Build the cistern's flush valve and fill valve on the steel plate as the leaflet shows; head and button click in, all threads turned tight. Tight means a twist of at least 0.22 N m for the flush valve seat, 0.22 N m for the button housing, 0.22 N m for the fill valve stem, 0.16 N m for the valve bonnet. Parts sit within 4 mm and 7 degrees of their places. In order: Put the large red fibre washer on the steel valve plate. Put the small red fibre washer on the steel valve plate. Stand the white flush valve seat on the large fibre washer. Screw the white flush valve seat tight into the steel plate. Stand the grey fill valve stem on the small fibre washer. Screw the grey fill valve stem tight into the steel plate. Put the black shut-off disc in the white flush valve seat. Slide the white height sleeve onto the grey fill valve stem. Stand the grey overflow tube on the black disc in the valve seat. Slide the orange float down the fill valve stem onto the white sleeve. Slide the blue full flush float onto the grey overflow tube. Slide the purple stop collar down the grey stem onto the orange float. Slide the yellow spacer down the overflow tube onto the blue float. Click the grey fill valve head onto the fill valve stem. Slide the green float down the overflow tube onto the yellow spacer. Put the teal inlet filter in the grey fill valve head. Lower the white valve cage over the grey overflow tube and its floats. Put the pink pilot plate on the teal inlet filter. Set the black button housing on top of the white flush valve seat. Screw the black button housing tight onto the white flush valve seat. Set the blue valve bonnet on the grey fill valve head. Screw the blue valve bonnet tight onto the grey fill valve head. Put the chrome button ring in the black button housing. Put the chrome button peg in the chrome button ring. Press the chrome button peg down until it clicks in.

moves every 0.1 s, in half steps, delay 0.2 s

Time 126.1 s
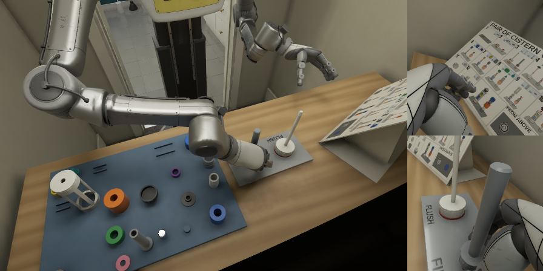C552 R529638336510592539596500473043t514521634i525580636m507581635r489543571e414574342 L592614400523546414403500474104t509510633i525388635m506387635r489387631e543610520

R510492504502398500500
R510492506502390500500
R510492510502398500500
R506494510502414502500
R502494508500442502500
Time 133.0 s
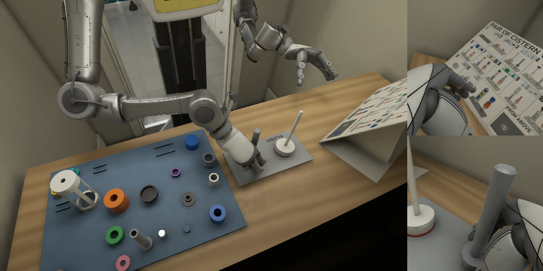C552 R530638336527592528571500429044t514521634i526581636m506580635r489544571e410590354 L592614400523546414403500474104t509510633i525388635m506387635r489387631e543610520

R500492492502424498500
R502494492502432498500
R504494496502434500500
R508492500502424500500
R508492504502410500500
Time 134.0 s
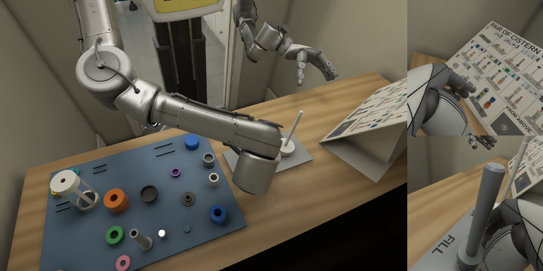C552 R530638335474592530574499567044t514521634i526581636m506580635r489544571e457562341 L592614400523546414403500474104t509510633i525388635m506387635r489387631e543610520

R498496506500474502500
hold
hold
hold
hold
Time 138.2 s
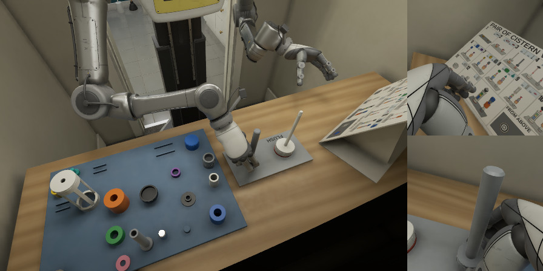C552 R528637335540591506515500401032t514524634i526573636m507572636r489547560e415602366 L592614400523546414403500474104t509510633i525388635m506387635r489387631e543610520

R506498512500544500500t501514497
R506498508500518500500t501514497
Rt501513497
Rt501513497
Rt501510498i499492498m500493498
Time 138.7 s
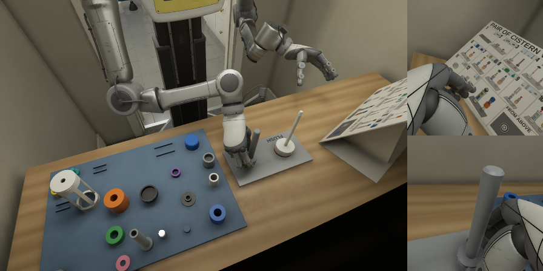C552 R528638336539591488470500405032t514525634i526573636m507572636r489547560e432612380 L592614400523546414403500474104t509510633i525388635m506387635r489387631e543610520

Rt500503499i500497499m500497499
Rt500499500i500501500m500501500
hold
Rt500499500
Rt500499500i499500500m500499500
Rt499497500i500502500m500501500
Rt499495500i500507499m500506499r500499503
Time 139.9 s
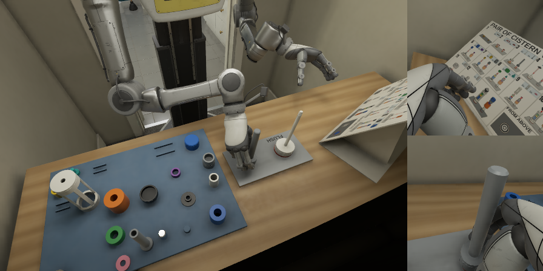C552 R529637337539591488470500404047t513519634i526582635m507582635r489544566e432612381 L592614400523546414403500474104t509510633i525388635m506387635r489387631e543610520

R496500492500418500500
R496498492500400498500r500500501e399428406
R498496492502390498500e410400391
R500494494502388498500e436374382
R502494494502392498500
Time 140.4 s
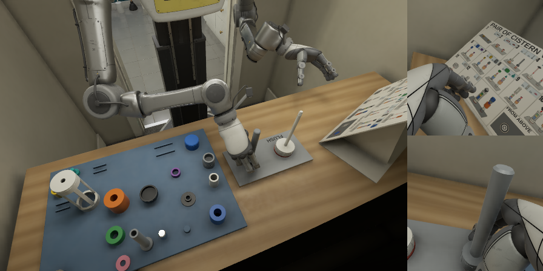C552 R530638336538592512531500405044t514520634i526581635m507581635r489543571e413599362 L592614400523546414403500474104t509510633i525388635m506387635r489387631e543610520

R502494494502400498500
R502492492502416498500
R500492490502432498500e561358422
R500492490502442500500e564406454
R502492494502444500500e563458480
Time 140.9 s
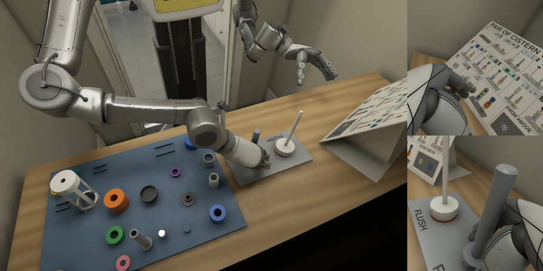C552 R530638336515592537592500462044t514521634i526581635m507581635r489543571e417562336 L592614400523546414403500474104t509510633i525388635m506387635r489387631e543610520

R506492500500434500500
R508494504500420500500
R510496506502404500500
R510494506502396500500
R508492508502406500500
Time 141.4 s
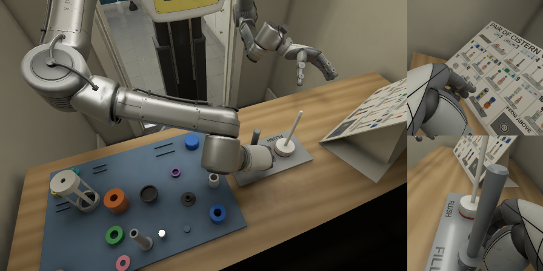C552 R530638335492592539598500520044t514521634i526581635m507581635r489543571e437561336 L592614400523546414403500474104t509510633i525388635m506387635r489387631e543610520

R504494508502426502500
R500494506500456502500
R498496504500482502500
hold
R498498502
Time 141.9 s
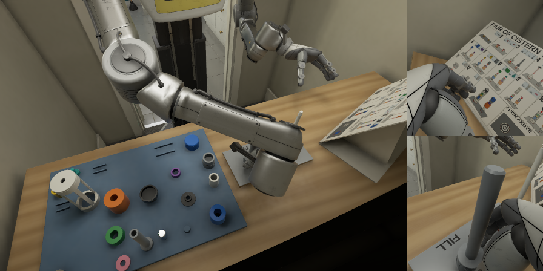C552 R530637336471592528568499574044t514520634i526581635m507581635r489543571e461561343 L592614400523546414403500474104t509510633i525388635m506387635r489387631e543610520

hold
Re504508506
Re500524510
Re497536516
Re499538520
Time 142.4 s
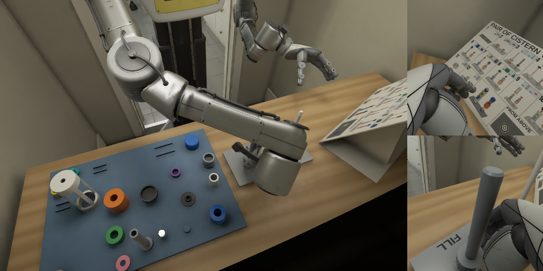C552 R530637336470591528567499574044t514520634i526581635m507581635r489543571e462563344 L592614400523546414403500474104t509510633i525388635m506387635r489387631e543610520

Rt500501500e503532520
hold
hold
hold
Rt500499500i500498500m500497500
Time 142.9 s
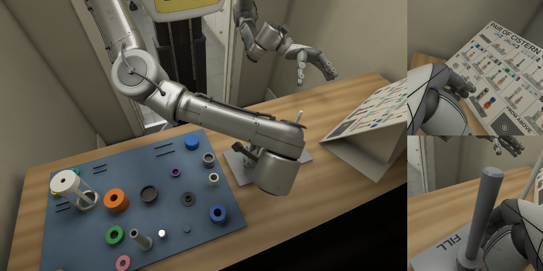C552 R530637336470591528567499574044t514520634i526581635m507581635r489543571e461570347 L592614400523546414403500474104t509510633i525388635m506387635r489387631e543610520

Rt500499500i500496500m500495500
Rm500495500
Ri500496500m500495500
Ri500496500m500495500
Ri500496500m500495500
Ri500496500m500495500
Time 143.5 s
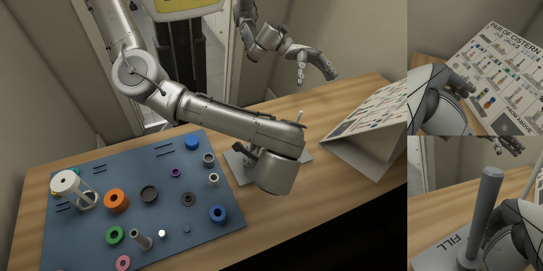C552 R530637336470591528567499574040t514520634i526576635m507575635r489543571e461570347 L592614400523546414403500474104t509510633i525388635m506387635r489387631e543610520

Ri500496500m500499500
Ri500496500
Rt500504500i499500500m500497499
Rt501510499i499498499m500494498r500500498
Rt501515497i499495498m500492497r500500497
Rt501513498r500500497
Rt500509499i500496499m499494498r500500497
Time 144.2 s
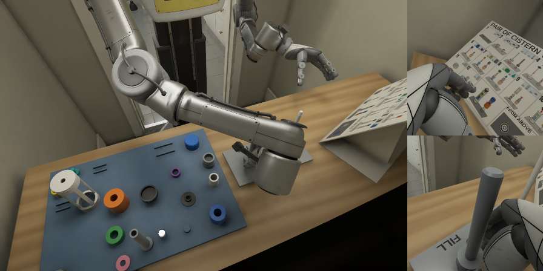C552 R531637336470591528567499574033t514522634i525572635m507571636r489543570e461569347 L592614400523546414403500474104t509510633i525388635m506387635r489387631e543610520

R496498502500510500500t500508499r500500497
R494498500500534500500t500509498r500500497
R492498498500562500500t500510498i499496499m500494498r500501497
R488500498500586500500t500512498i499495499m500494498r500501497
R486500497500602500500t500513498m500493498r500501497
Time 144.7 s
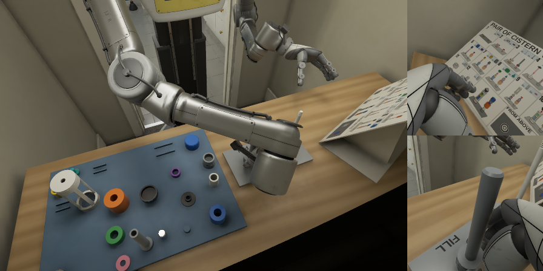C552 R531637336474591532578500563033t514522634i526571635m506570635r489543565e450574345 L592614400523546414403500474104t509510633i525388635m506387635r489387631e543610520

R486500499500608498500t500514498i499494499m500492497
R486500503500604498500t500513498r500501498
R488500508500600498500t500512498e402574562
R492502512500598498500t500512497r500502499e437594590
R491500514500600498500t500512498m500490497e472610617
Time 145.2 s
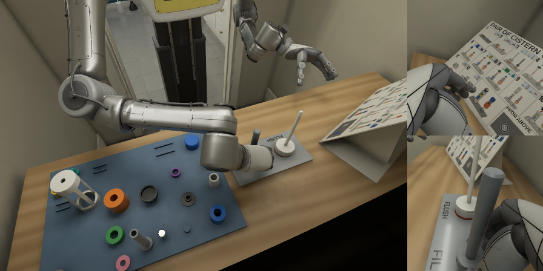C552 R530638335507592540598501481032t514523634i525572635m507571636r489545561e418589352 L592614400523546414403500474104t509510633i525388635m506387635r489387631e543610520

R493500516500604498500t499512498
R495500516498608498500t501513497m499491497
R497500518498612500500t501513497e575590647
R499500518500612500500t501512497e579552595
R503500518500604500500t500512498e569514533
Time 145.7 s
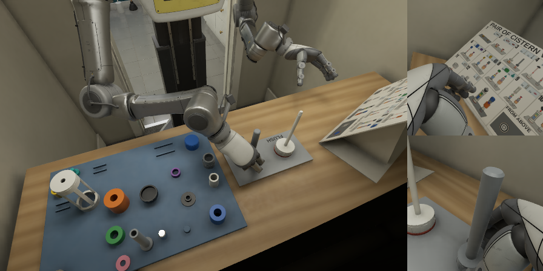C552 R529638335534591522554500416032t514524634i525573636m507572636r489547560e417610378 L592614400523546414403500474104t509510633i525388635m506387635r489387631e543610520

R505500514500588500500t500511498m500489496e560494492
R506498512500564500500t500511498e556492492
R506498510500534500500t500511498e538496499
Rt500511498
Rt500511498
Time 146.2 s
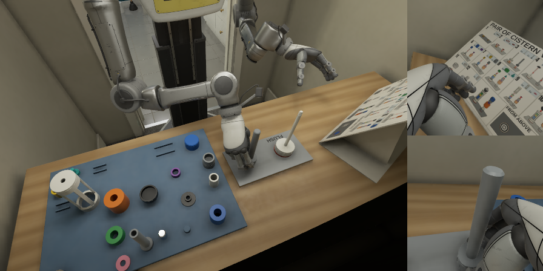C552 R528638336539591488472500404032t514525634i525574636m506573636r489547560e434616389 L592614400523546414403500474104t509510633i525388635m506387635r489387631e543610520

Rt500511498
Rt500506499i500495499m500494498
Rt500501500i500499500m500499500
Rt500499500i500501500m500501500
hold
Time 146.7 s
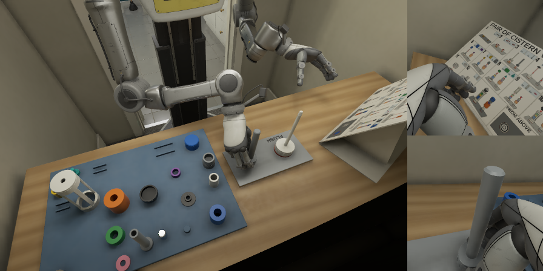C552 R528638336539591488470500405033t514524634i526575636m506574636r489547560e434616388 L592614400523546414403500474104t509510633i525388635m506387635r489387631e543610520

R504500504t500499500i500500499
Rt500498500m500499500
Rt499495500i499503500m500502500
Ri500506500m500506499r500498504
R502498502500500500500t500498500r500499505
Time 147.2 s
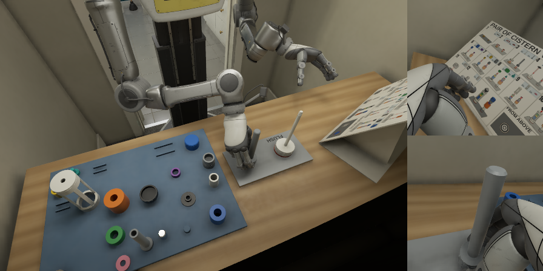C552 R529638336539591488470500404038t514523634i526577635m506577636r489547560e435616389 L592614400523546414403500474104t509510633i525388635m506387635r489387631e543610520

Rt500501500i500502500m501504499r500499506
R498498500500490500500i500499500m501500500r500499506
R496498498500466500500
R496498496500438500500m500498500r500499504
R496498492500412500500r500499502e401458418
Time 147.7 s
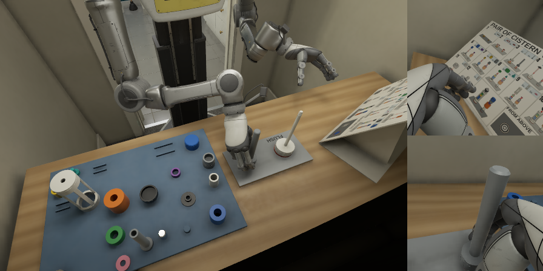C552 R530638337539592492480500402044t514521634i525581636m507582635r489544569e432615387 L592614400523546414403500474104t509510633i525388635m506387635r489387631e543610520

R496498492500396498500e394430392
R498496492502390498500e409404374
R500494494502390498500e437380368
R502494496502394498500
R502494494502402498500
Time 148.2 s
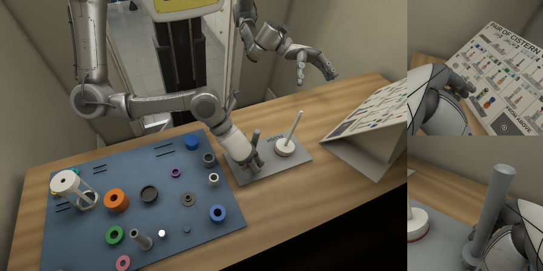C552 R530639336531592524562500422044t514521634i525581636m507581635r489543571e411597360 L592614400523546414403500474104t509510633i525388635m506387635r489387631e543610520

R502494492504414498500
R502492492502424498500e559378422
R502492494502430500500e570422455
R504494498502426500500
R508494502502412500500
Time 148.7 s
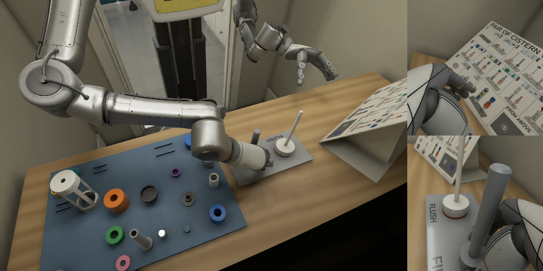C552 R529639335506592539599500484044t514521634i525581636m507581635r489543571e420566338 L592614400523546414403500474104t509510633i525388635m506387635r489387631e543610520

R510492504502400500500
R510492508502392500500
R508494510502396500500
R506494510500412502500
R504494508500436502500
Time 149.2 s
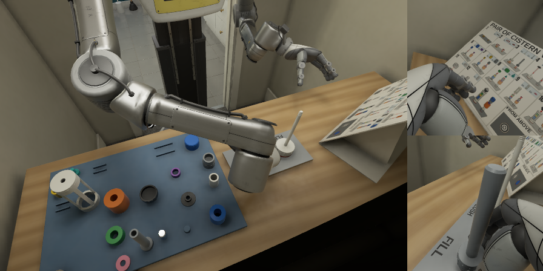C552 R530638336475592532577499563044t514521634i525581636m507581635r489543571e454564341 L592614400523546414403500474104t509510633i525388635m506387635r489387631e543610520

R500496506500466502500
hold
hold
R496498502
Rt500502500i500497500m500497500
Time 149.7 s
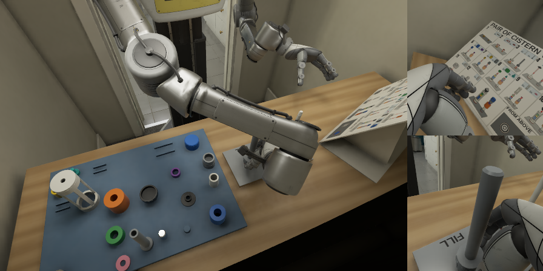C552 R530638336467591523556499583044t514520634i525581636m507581635r489543571e470562347 L592614400523546414403500474104t509510633i525388635m506387635r489387631e543610520

Rt501505500i500495500m500495500
Ri500495500m500495500
R498496502500498500500t500499500i500495500m500495500
Ri500495500m500495500
Ri500494500m500495500
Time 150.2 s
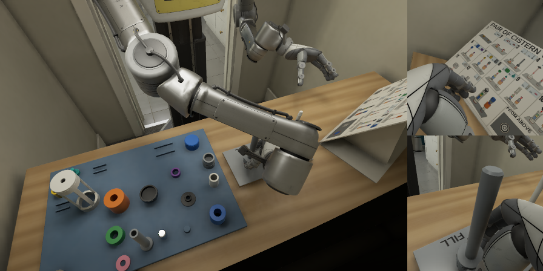C552 R530638336466591523556500583037t514522634i525575636m507575635r489543571e470562347 L592614400523546414403500474104t509510633i525388635m506387635r489387631e543610520

Ri500499500m500495500
R496498502t500502500i500498500m500499500
Rt501507499i500496499m500498499
Rt501512498i499493498m500496498r500500497
Rt501511498
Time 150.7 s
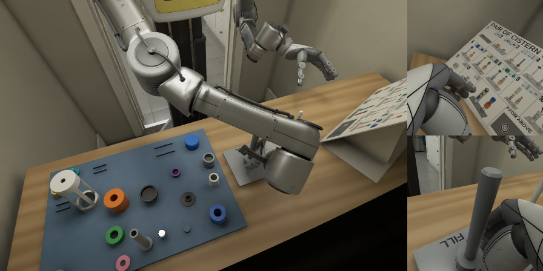C552 R531638336466591523555499583036t514520634i526573636m507571636r489543571e471562348 L592614400523546414403500474104t509510633i525388635m506387635r489387631e543610520

R496498502t501512498i499493498m499494498r500500497
R496498500500510500500t501512498r500500497
R494498500500534500500t501512498i499492498r500500497e439504472
R492498498498562500500t501513498m500494498r500500497
R488500496500588498500t501514498r500501497
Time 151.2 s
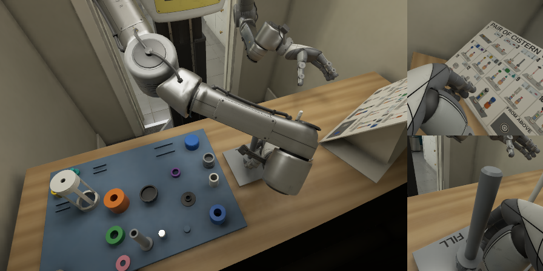C552 R531638336468591526563500577033t514522634i526572635m506570635r489544566e465562345 L592614400523546414403500474104t509510633i525388635m506387635r489387631e543610520

R486500495500604498500t501515497i499491498m500494498r500501497e329516462
R486500499500608498500t501515497r500501497
R486500501500600498500t501515498m500493498r500501498
R488500504500586496500t501514497r500501498
R490500508502576496500t500514497r500501499
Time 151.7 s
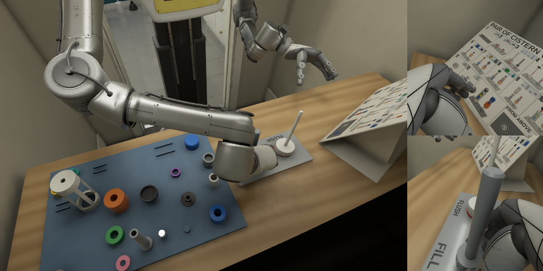C552 R530638335497592539600501505032t514523634i527572636m507571635r489545561e428563336 L592614400523546414403500474104t509510633i525388635m506387635r489387631e543610520

R492500512502570498500t500514497i498490497r500501499
R493500514502572498500t500514497m500492497e436602560
R493500516500582498500t500514497
R493500518500594498500t500514497
R495500518498604498500t501514497i498491498m500492497
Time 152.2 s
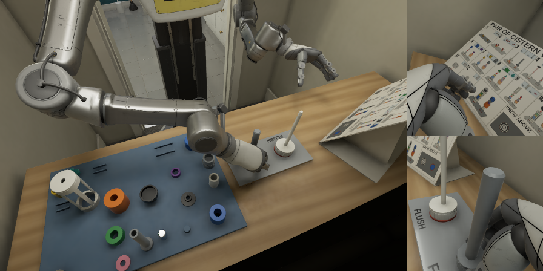C552 R529638335520592535586501449032t514523634i527572636m507571635r489546560e412571341 L592614399523546414403500474104t509510633i525388635m506387635r489387631e543610520

R497500518498610498500t501514497
R501500518498612498500t501513498e582610621
R503500516500608500500t501513497e604580604
R505500514500590500500t501513497e605552582
R505498514500568500500t501513497e588530559
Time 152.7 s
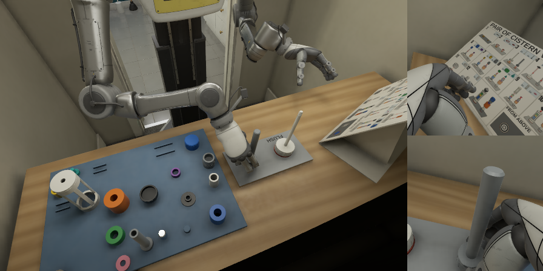C552 R528638336541591501502500400032t514525634i526573636m507573636r489546560e422610376 L592614400523546414403500474104t509510633i525388635m506387635r489387631e543610520

R506498510498538502500t501513497
Rt501513498
R504498506500502500500t501512498
Rt501512498i498489497
Rt500508498i499493498m500494498
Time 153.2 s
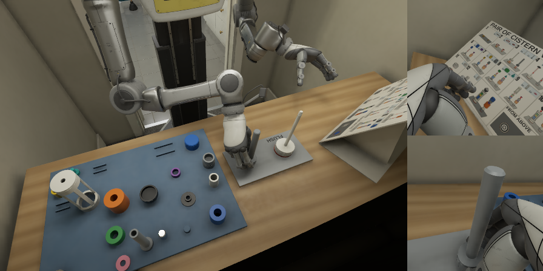C552 R528638336538591487470499405032t514525634i526574636m507573636r489546560e433614384 L592614400523546414403500474104t509510633i525388635m506387635r489387631e543610520

Rt500502500i500498500m500498500
Rt500499500i500501500m500501500
hold
Rt500499500
R504500504t500498500i499500500m500500499
Rt499496500i500503500m500502500
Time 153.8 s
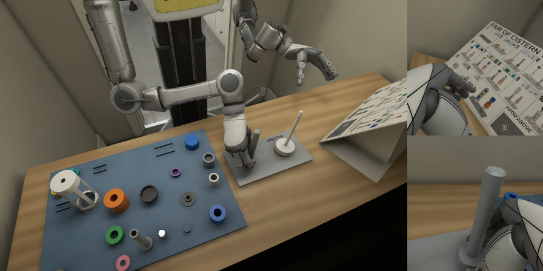C552 R529638336539591488470500405036t514524634i527576636m507576636r489546560e433614384 L592614400523546414403500474104t509510633i525388635m506387635r489387631e543610520

Rt499495500i500507499m500506499r500498504
Rt500497500i500506499r500497507
Rt500500501i499502499m500504499r500497507
R498498500500492500500t500501500m501500500r500499506
R496498498500468500500i500498500m500499500r500500504
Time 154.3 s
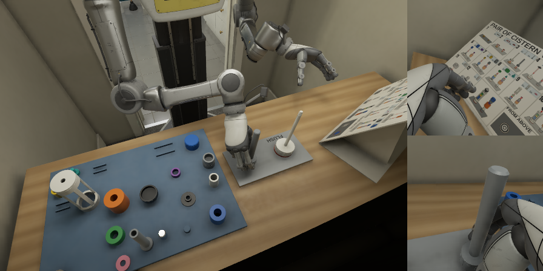C552 R529638337539591488470500404047t513519634i526583635m507582635r489543566e433614384 L592614400523546414403500474104t509510633i525388635m506387635r489387631e543610520

R496498496500440500500t500501500r500501503
R496498494500414500500e403452420
R498498492500396498500m500499500r500500501
R498498490502388498500
R500496492502388498500e441372374
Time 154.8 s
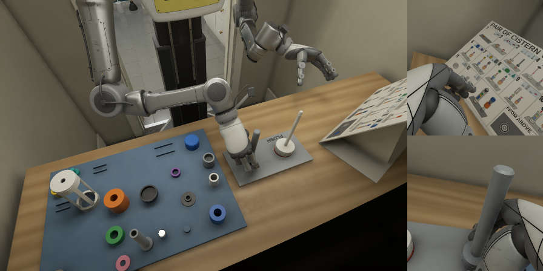C552 R530639336538592510526499403044t514521634i526581635m507581635r489544571e417605370 L592614400523546414403500474104t509510633i525388635m506387635r489387631e543610520

R500492494502394498500e477350369
R500492494502404498500e513336376
R502492494502418498500e544342398
R502492492502430498500e565362422
R502492494502438500500e572406453
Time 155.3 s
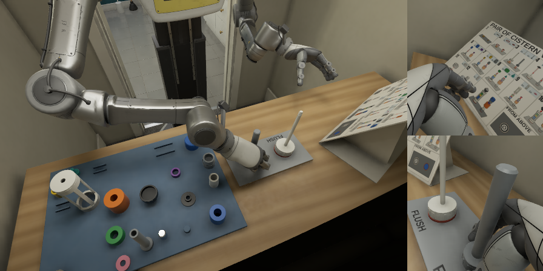C552 R530639336516592536591500459043t514521634i526581635m507580635r489543571e414570340 L592614400523546414403500474104t509510633i525388635m506387635r489387631e543610520

R502494494500438502500e573462481
R506494500500424502500
R508494504502412500500
R510492508504416498500
R508492508502430500500
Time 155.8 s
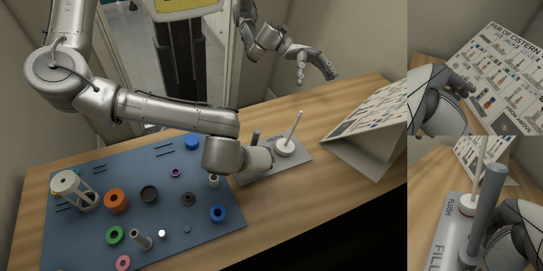C552 R530639335492592539598500520043t514521634i526581635m507580635r489543571e433561336 L592614400523546414403500474104t509510633i525388635m506387635r489387631e543610520

R502494506500458500500
hold
hold
hold
hold
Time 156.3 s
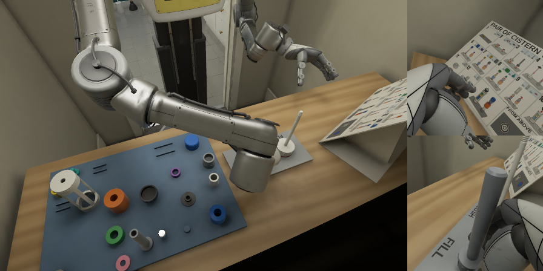C552 R530638336480592535586499550044t514520634i526581635m507580635r489543571e446563338 L592614400523546414403500474104t509510633i525388635m506387635r489387631e543610520

hold
R500498500
R500500500
hold
hold
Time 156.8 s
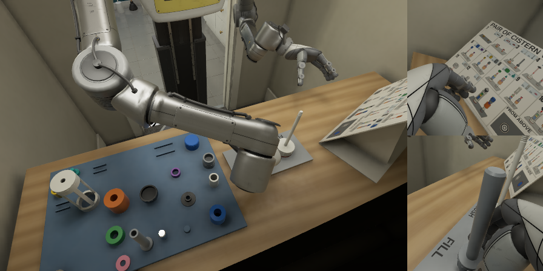C552 R530638336480591535586499550044t514520634i526581635m507580635r489543571e447563339 L592614400523546414403500474104t509510633i525388635m506387635r489387631e543610520

Rt500501499
Rt500501500i500496500m500497500
Ri500495500m500496500
R498496500t500501500i500495500m500496500
Ri500495500m500496500
Ri500495500m500496500
Ri500495500m500496500
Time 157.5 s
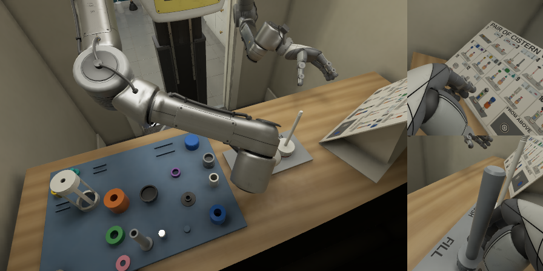C552 R530638335480591535586499551039t514520634i526575635m507576635r489543571e447563339 L592614400523546414403500474104t509510633i525388635m506387635r489387631e543610520

Ri499500500m500496500
Rm500495500
Rt500505499i499497499m500499499
Rt501511499i500493499m500497499r500500498
Rt501512498m500497498r500500497
R498498502t501511499m500496499r500500497
Rt501511498i499493498m500495498r500500497
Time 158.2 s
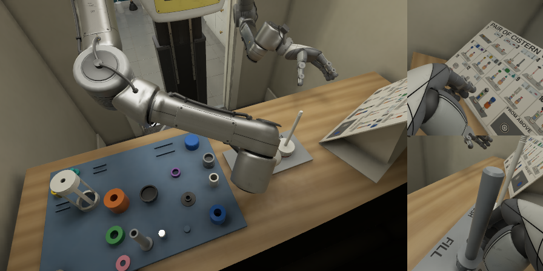C552 R530638335480591535586499551035t514521634i526572636m507572635r489543571e447563339 L592614400523546414403500474104t509510633i525388635m506387635r489387631e543610520

Rt501511498r500500497
R496500502500516500500t501511498r500500497e480496493
R494500502500540500500
R492500500500566500500t501512498r500501497
R490500498498582500500t501513498m499495499r500501497
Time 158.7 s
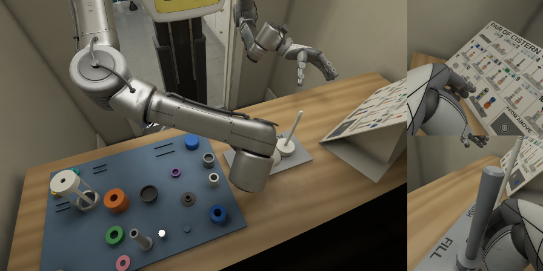C552 R530638335484591537592500540033t514522634i526571635m507572635r489543565e442562337 L592614400523546414403500474104t509510633i525388635m506387635r489387631e543610520

R488500500500584500500t501515498i499493499r500501497e405466482
R490500502500574498500t501516497i498492498m499494498r500501498e430462485
R492500506500562496500t501515497i498491498m500493498e444486496
R494500510500554496500t501515497r500501499e443538516
R496500512502558498500t501515497r500502499e432602547
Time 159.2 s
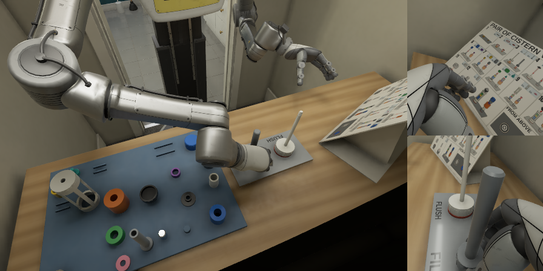C552 R530638335509592539597501476033t514523634i526572636m506572635r489545561e421555333 L592614400523546414403500474104t509510633i525388635m506387635r489387631e543610520

R496500512500570498500t501515497e435646578
R495500514500586498500t501515497e454664602
R495500514498598498500t501514497e488662618
R497500514498606498500t501514497m500492497e523648621
R497500514498610498500t501514497m500492497e558626616
